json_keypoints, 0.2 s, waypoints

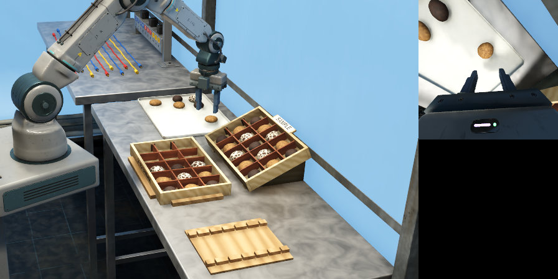R 634 -38 928, 0 0 -100, 42 -91 0, 49. Base. Camera -678 -1529 1706, 61 68 -41, 76 -65 4
{"arm": {"points": [633.9, -37.9, 1047.9, 620.0, -6.8, 927.8, 649.0, -69.4, 928.1]}, "base": [0.0, 0.0, 0.000]}

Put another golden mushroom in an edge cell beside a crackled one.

{"arm": {"points": [665.7, -20.9, 1039.2, 652.4, 10.2, 919.0, 681.4, -52.4, 919.4]}}
